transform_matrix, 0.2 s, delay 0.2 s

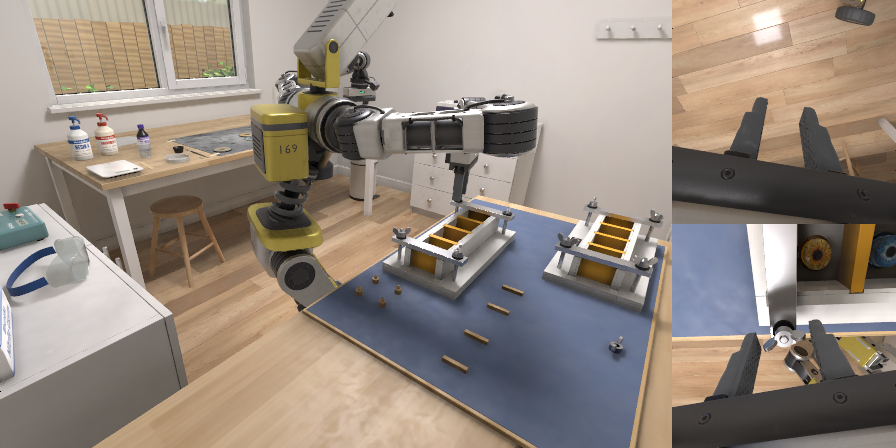R 352 -219 107, 1 0 -100, -80 -60 -1, 47. L 330 350 200, 0 0 -100, -100 2 0, 32. Base. Camera -309 -953 452, 35 83 -42, 92 -39 1
right matrix: 0.603 -0.798 0.007 0.352 -0.798 -0.603 0.003 -0.219 0.002 -0.008 -1.000 0.107; gripper: 0.047
left matrix: -0.019 -1.000 0.001 0.330 -1.000 0.019 0.002 0.350 -0.002 -0.001 -1.000 0.200; gripper: 0.032
base: 0.000 0.000 0.000

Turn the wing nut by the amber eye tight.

right matrix: 0.598 -0.801 0.006 0.344 -0.801 -0.598 0.001 -0.208 0.003 -0.006 -1.000 0.111
left matrix: -0.019 -1.000 0.000 0.330 -1.000 0.019 0.002 0.350 -0.002 0.000 -1.000 0.200
